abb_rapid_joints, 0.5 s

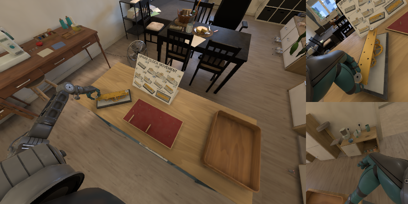R joints -56 11 68 144 54 -58 86, 254 -553 292, 78 25 -57, 9 -95 -29, 96, tips 15 -12 123, 21 106 124, 4 106 125, -13 107 122. L joints -31 45 44 83 76 -60 -42, 321 700 90, -1 -1 -100, -100 0 1, 31, tips 15 -24 124, 24 -70 125, 6 -70 125, -10 -41 60. Torso joints 418. Base. Head 36 59. Camera 215 40 787, 42 31 -85, 59 -81 0
T_ROB_R: MoveAbsJ [-55.8,10.5,68.3,143.8,54.3,-57.9,86.4], vmax, fine, tool0;
T_ROB_R: g_MoveTo 96.0;
T_ROB_R: Set_thumb [14.9,-12.0,123.1];
T_ROB_R: Set_index [21.1,105.6,124.2];
T_ROB_R: Set_middle [3.9,106.3,125.3];
T_ROB_R: Set_ring [-12.6,106.7,121.6];
T_ROB_L: MoveAbsJ [-30.6,44.6,44.1,82.5,75.9,-60.2,-42.3], vmax, fine, tool0;
T_ROB_L: g_MoveTo 31.4;
T_ROB_L: Set_thumb [14.5,-23.6,124.2];
T_ROB_L: Set_index [24.1,-69.7,124.8];
T_ROB_L: Set_middle [6.2,-70.5,124.8];
T_ROB_L: Set_ring [-9.8,-41.4,59.7];
Set_torso [417.7];
Set_base [0.0,0.0,0.0];
Set_head [36.0,58.7];

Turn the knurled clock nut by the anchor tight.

T_ROB_R: MoveAbsJ [-55.8,10.6,68.4,143.8,54.4,-58.0,86.5], vmax, fine, tool0;
T_ROB_L: MoveAbsJ [-23.0,31.3,42.0,99.2,21.4,-66.5,29.3], vmax, fine, tool0;
T_ROB_L: g_MoveTo 32.2;
T_ROB_L: Set_thumb [14.6,-23.5,124.2];
T_ROB_L: Set_index [24.1,-70.2,124.8];
T_ROB_L: Set_middle [6.2,-70.8,124.7];
T_ROB_L: Set_ring [-9.8,-40.6,65.8];
Set_base [-0.1,0.0,0.0];
